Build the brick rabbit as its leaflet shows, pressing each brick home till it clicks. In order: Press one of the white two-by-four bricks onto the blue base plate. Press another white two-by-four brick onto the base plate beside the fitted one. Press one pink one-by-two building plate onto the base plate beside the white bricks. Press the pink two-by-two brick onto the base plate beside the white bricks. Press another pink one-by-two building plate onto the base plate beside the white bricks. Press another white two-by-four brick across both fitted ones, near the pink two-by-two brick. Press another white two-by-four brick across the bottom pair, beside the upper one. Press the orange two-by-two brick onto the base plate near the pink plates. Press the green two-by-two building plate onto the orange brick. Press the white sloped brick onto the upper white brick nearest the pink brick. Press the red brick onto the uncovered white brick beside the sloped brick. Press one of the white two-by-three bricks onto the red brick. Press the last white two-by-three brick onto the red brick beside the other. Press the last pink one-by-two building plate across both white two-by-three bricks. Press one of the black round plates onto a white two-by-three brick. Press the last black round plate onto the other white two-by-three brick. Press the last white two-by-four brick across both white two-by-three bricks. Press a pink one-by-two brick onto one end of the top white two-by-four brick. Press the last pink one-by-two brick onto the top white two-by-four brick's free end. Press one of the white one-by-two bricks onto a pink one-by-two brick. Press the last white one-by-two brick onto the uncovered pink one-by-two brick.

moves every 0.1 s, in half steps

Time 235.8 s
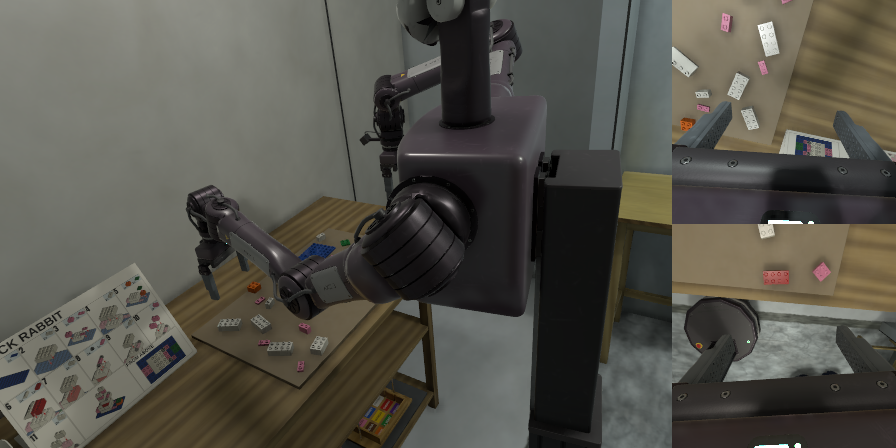C527 R525646570500600500543500590110e590551542 L414656490500600500457500410110e473620423

R503498497 L503498497
B501498497
B504494490
B508489480
B511483470
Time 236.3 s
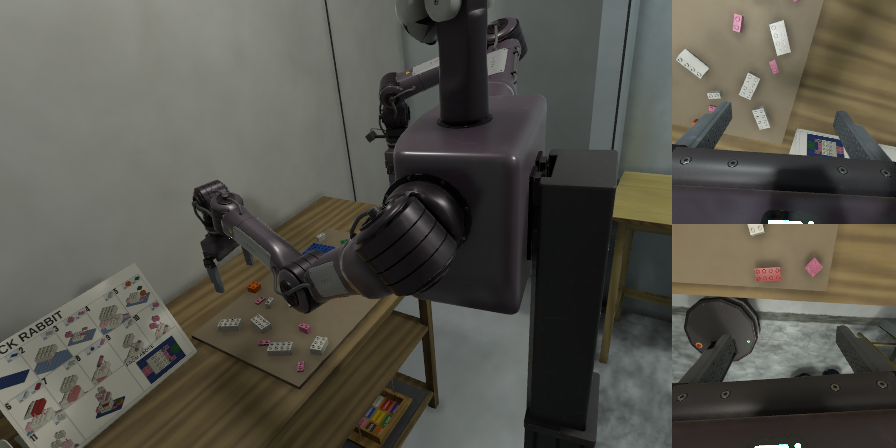C527 R531646575500600500547500588110e593551544 L416656499500600500453500412110e473620429

B514476461
B518471453
B521466445
B522462438
B524459432
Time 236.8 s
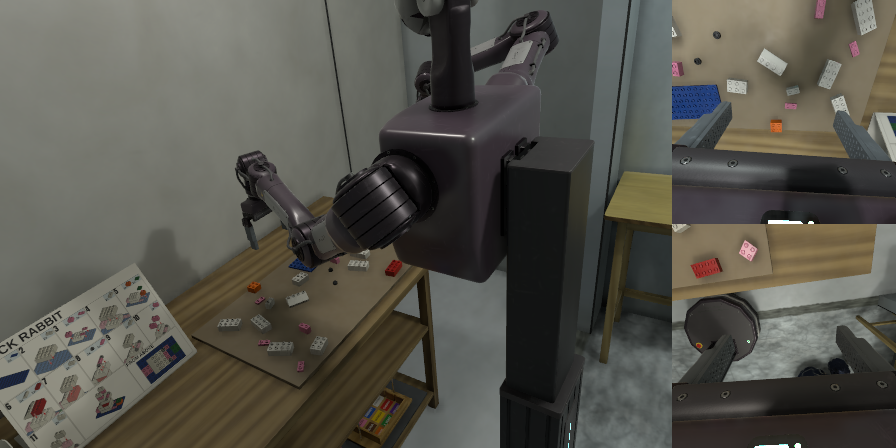C527 R562646598500600500564500577110e615551554 L435656548500600500436500423110e475620464

B525457428
B526454424
B527452422
B527452421
L500498496 B527452421
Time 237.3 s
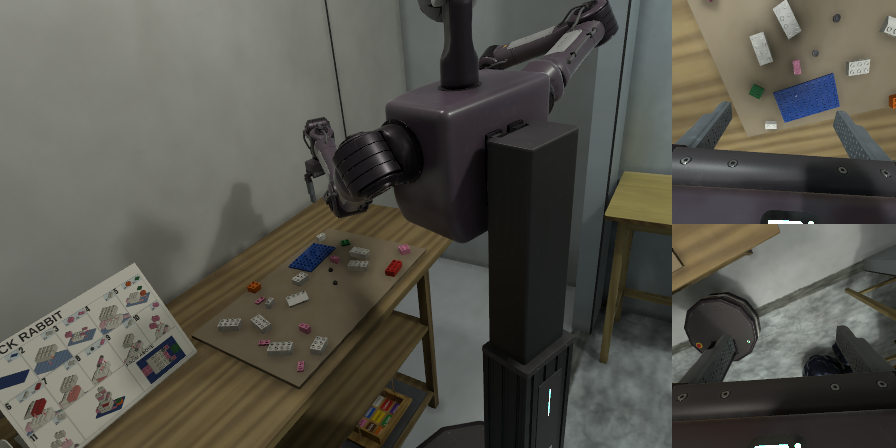C527 R608647616500600500582500557110e651551560 L472656601500600499418500443110e491620514

B527452422
B527454425
B525457429
B523461434
B521464440
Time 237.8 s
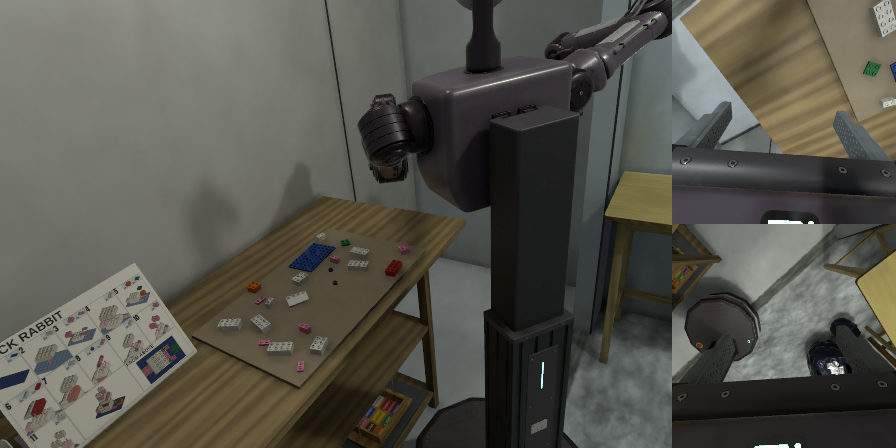C527 R666647622500600500595500530110e687551556 L531656648500600499405500470110e520620556

B519469448
B516474456
B513479464
B510484473
B507490483
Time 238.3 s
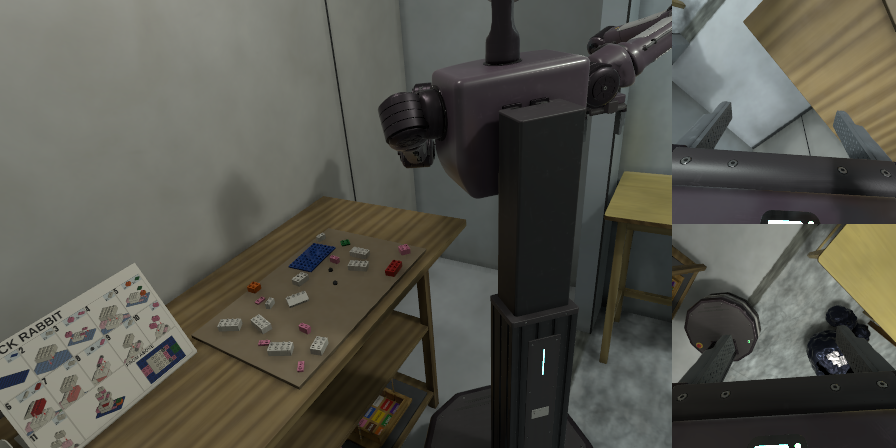C527 R692647618500600500599500516110e706551549 L563656663500600500401499484110e541620576

hold
hold
hold
hold
hold
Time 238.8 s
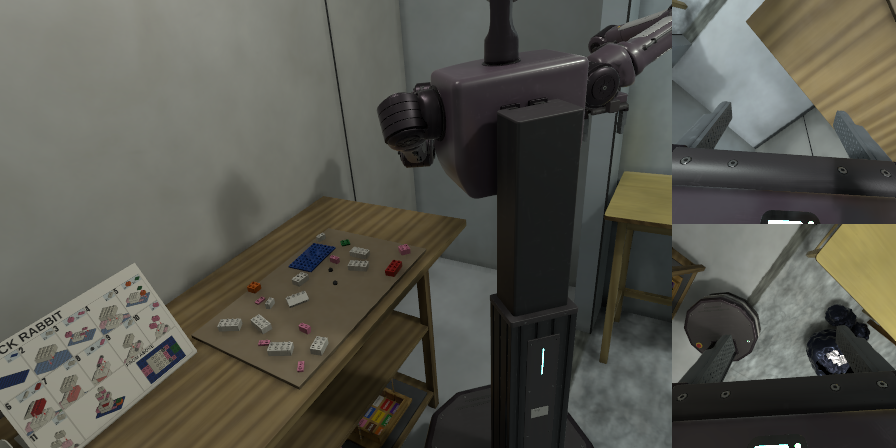C527 R692646618500600500599500516110e707551549 L563656664500600500401500484110e542620577

hold
L481506482500494500460
L458516464500488500460
L437528447500482500460
L426534436500478500500
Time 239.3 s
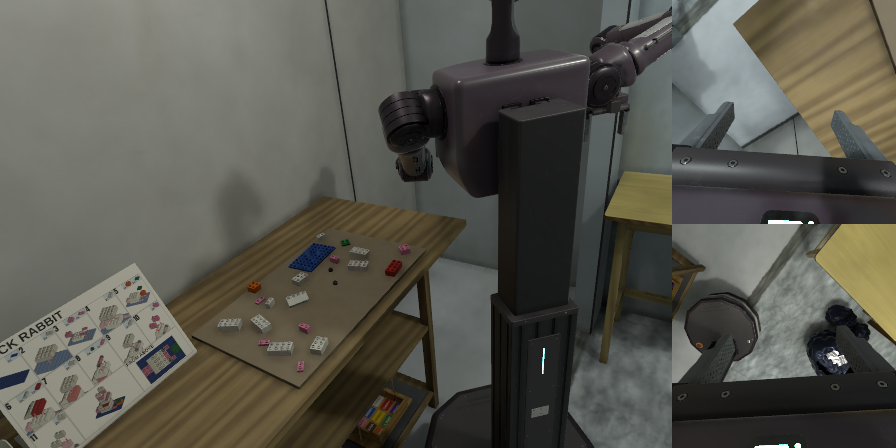C527 R693646618500600500599500516110e707551549 L556660658499600500403499476105e539629571

L425540434499476498460
L429544437499476498460
L429546437500478500460
L429548437498478501469
L427548438498478501500
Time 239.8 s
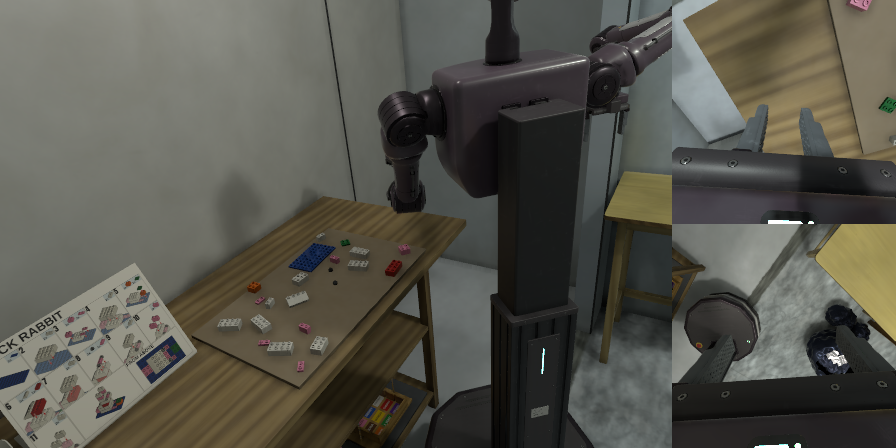C527 R693646618500600500599500516110e707551549 L535673639500600500412500453031e530644554

L427548438500478500500
L426548436500476500500
L429548437500476500500
L431548438500478500500
L430550439500478500500
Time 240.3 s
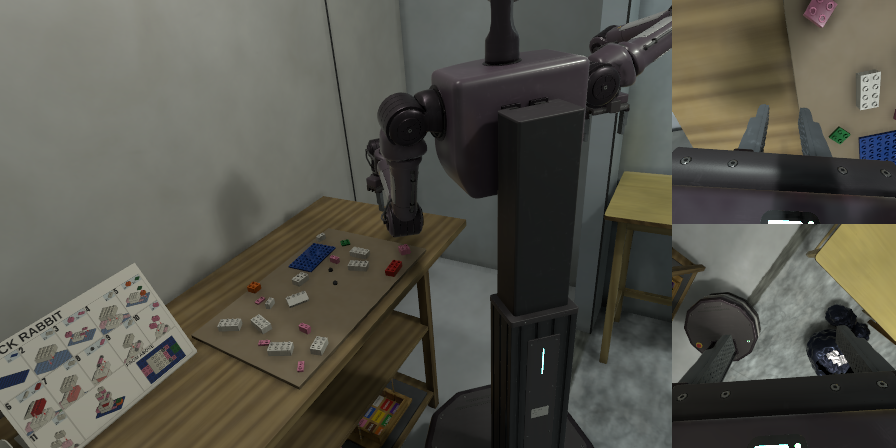C527 R693646618500600500599500516110e707551549 L515687622500600500424500435031e524652535

L430550439498478501500
L429550437498478501500
L430552439500478500500
L433552442501478502500
L443546451501482502500
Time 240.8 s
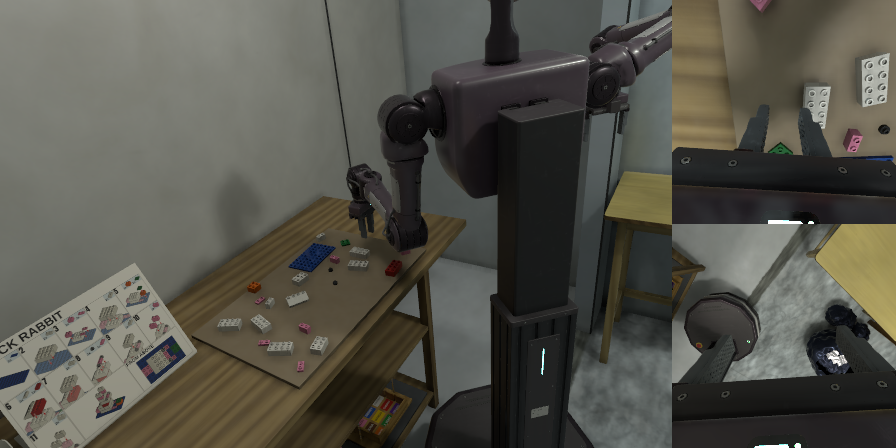C527 R693646618500600500599500516110e707551549 L497701606500600500439500421031e524654521

L455538463500486500500
L469528474500490500500
L479520481500494500500
L485512487500496500500
L492506491
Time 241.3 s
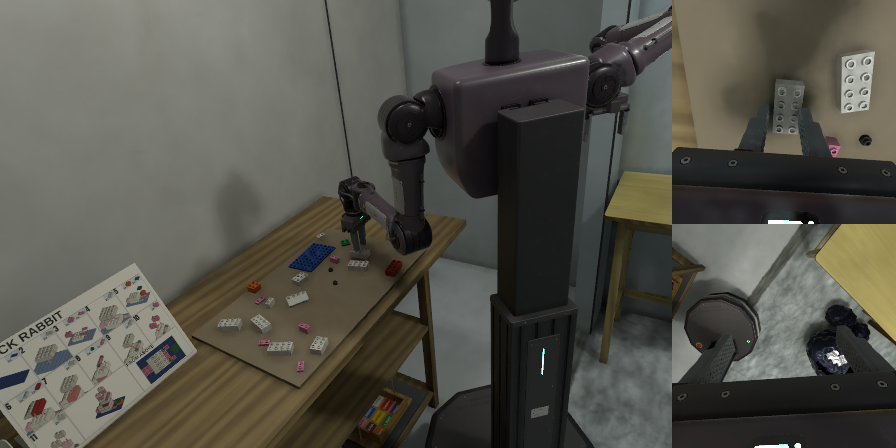C527 R693646618500600500599500516110e707551549 L490707600500600500445500417031e526654518

L496502495500498500500
L498500496
hold
hold
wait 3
L496498495
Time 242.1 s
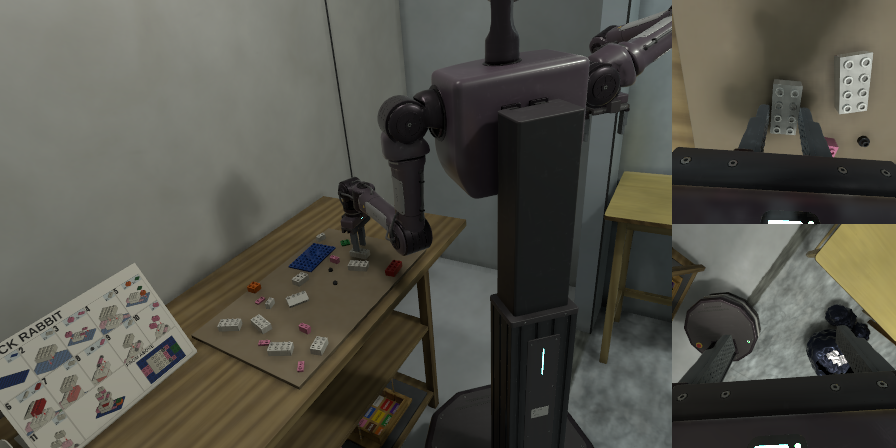C527 R693646618500600500599500516110e707551549 L490708600500600500446500416031e526654517

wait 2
L499500498
hold
L499504498
L497510499
L497512499
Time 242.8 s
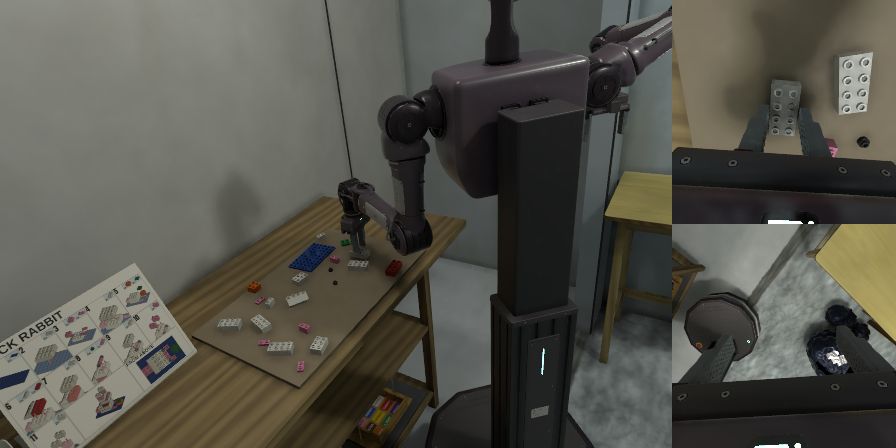C527 R693646618500600500599500516110e707551549 L490709600500600500445500416031e526654517

L497510499
L497506499
hold
hold
L499500498500500500483
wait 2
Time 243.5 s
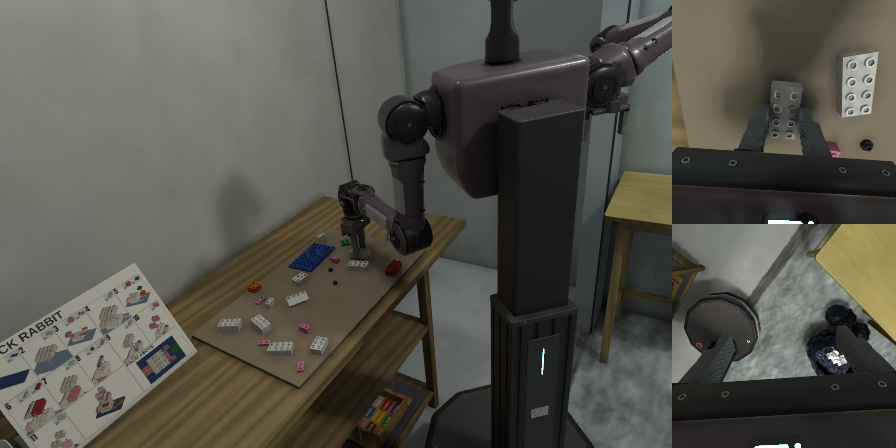C527 R693646618500600500599500516110e707551549 L490710600500600500445500416031e526654518

hold
hold
hold
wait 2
L499478498
L495458498502498499500
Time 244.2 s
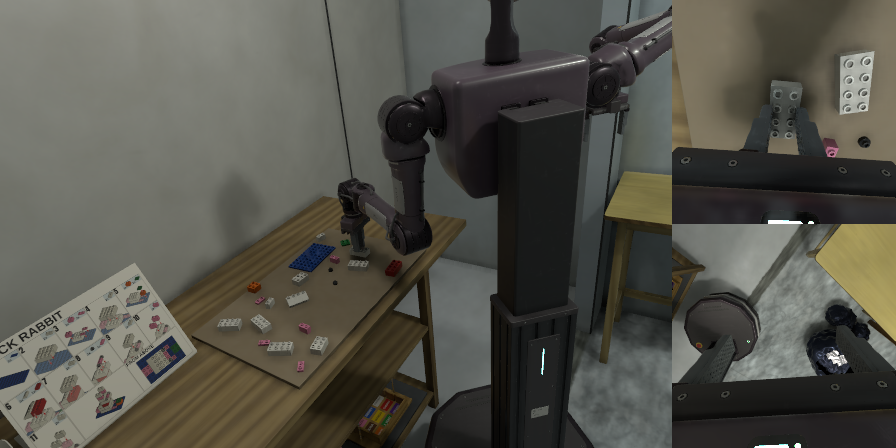C527 R693646618500600500599500516110e707551549 L490709600500600499445500416025e526654517

L476460500502478499500
L455474502500458500500
L441482506500444500500
L435486507500438500500
L433492506500436500500
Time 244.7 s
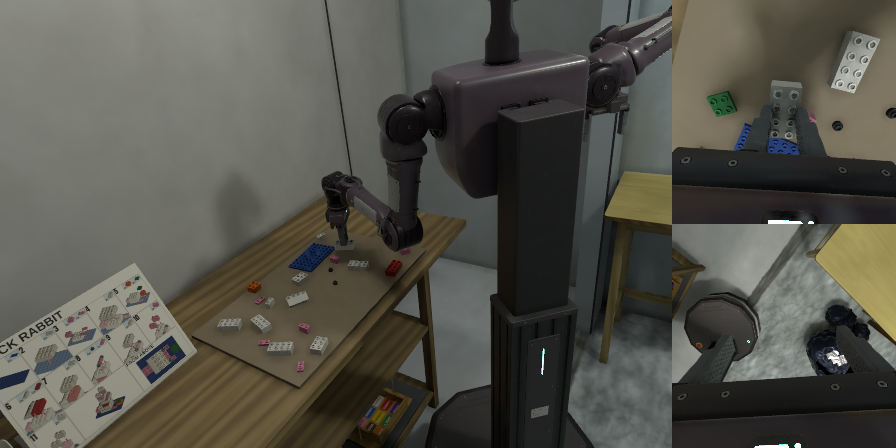C527 R693646618500600500599500516110e707551549 L476701602500600500488500401025e521654523

L432496504501436502500
L434498503501436502500
L434500505500436500500
L433504506500436500500
L433508506500436500500
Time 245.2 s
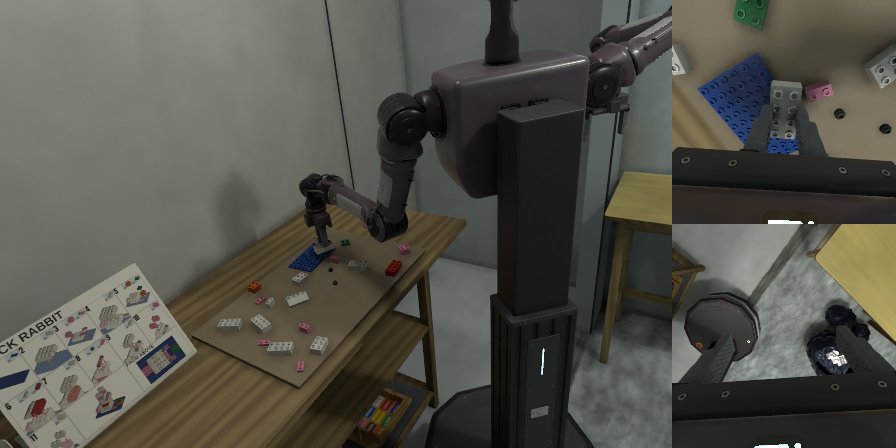C527 R693646618500600500599500516110e707551549 L458702603500600500548500412025e513651532

L433510506501436502500
L434512505501438502500
L447512504500448500500
L461510502500460500500
L476508500501476502500
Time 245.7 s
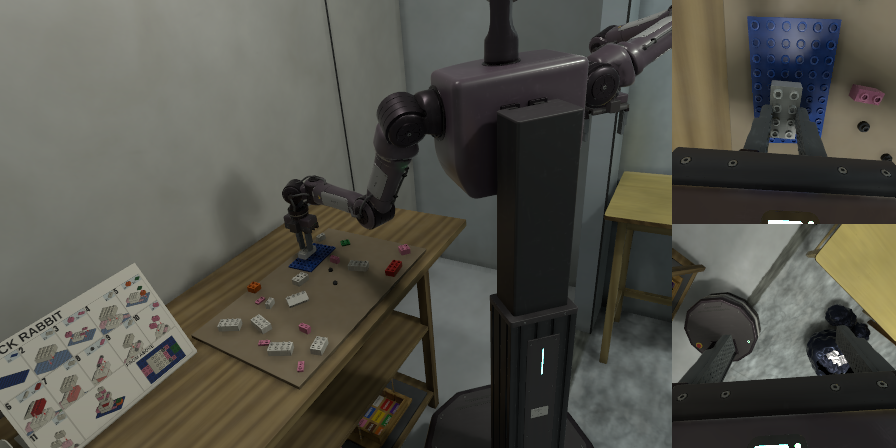C527 R693646618500600500599500516110e707551549 L444705605500600500583500444025e506646543

L487504499501488502500
L493500499500494500500
hold
L499500498
hold
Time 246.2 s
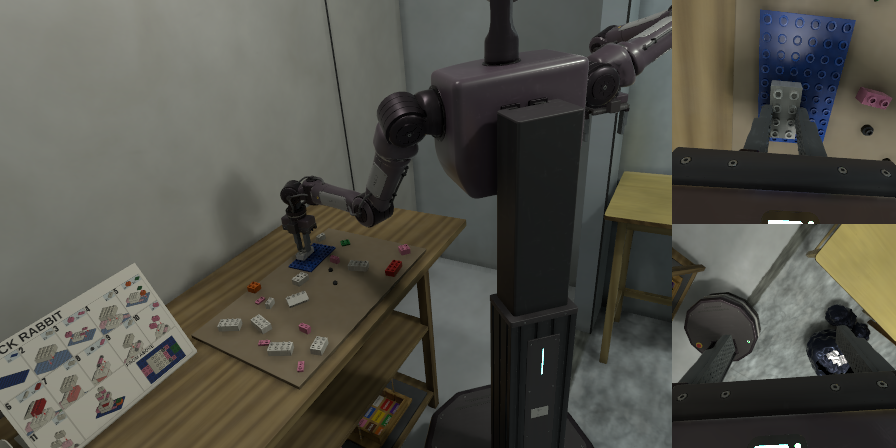C527 R693646618500600500599500516110e707551549 L442706605500600500586500449025e505645545

hold
L500506500
L500514500
L500512500
R498498496 L499506498
